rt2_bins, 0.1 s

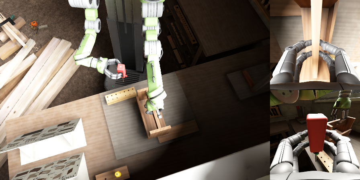R 366 69 1069, 7 98 -16, 100 -7 0, 35, tips 18 -22 144, 18 28 147, -18 29 147, -18 -22 144. L 556 303 1022, -1 0 -100, 43 -90 -1, 11, tips 19 14 146, 18 -13 144, -18 -12 144, -18 15 147. Base. Camera 932 289 2208, -37 -9 -92, -19 98 -2

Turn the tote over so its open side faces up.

0 127 128 128 128 128 128 215 128 128 128 128 128 128 128 128 128 128 128 128 128 128 128 128 128 128 255 128 128 128 128 128 128 128 128 127 128 128 128 136 128 124
